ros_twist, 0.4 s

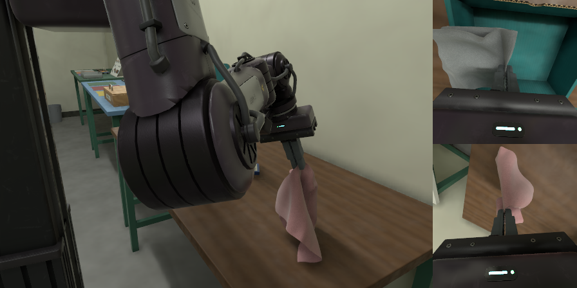R 415 -61 200, 39 -4 -92, -62 72 -29, 2. L 320 414 126, 0 0 -100, -15 99 0, 4. Base. Camera 50 -548 446, 32 89 -33, 94 -34 0

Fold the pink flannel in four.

right_twist: {linear: {x: 0.075, y: 0.015, z: -0.091}, angular: {x: 0.11, y: 0.00, z: -0.25}}
right_gripper: {position: 0.005}
left_twist: {linear: {x: -0.005, y: 0.037, z: -0.046}, angular: {x: 0.00, y: 0.00, z: 0.00}}
left_gripper: {position: 0.006}
cmd_vel: {linear: {x: 0.000, y: 0.000}, angular: {z: 0.000}}
